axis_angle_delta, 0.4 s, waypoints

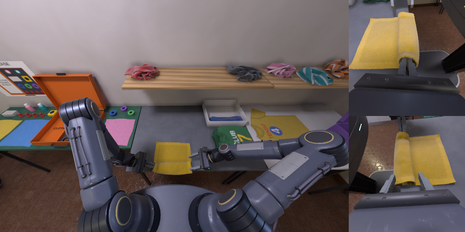R 312 -102 61, 0 75 -66, 100 1 1, 63. L 304 129 29, 1 -78 -63, -99 9 -12, 4. Base. Head 0 48. Camera 52 0 773, 67 0 -74, 0 -100 0

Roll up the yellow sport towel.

right position: 0.0 0.2 -0.3; rotation: -0.57 0.31 -0.76 0.2
left position: 0.0 0.0 0.0; rotation: 0.05 0.88 0.47 0.1; gripper: 0.0
base: 0.0 0.0 0.0
head: 0.1 0.0
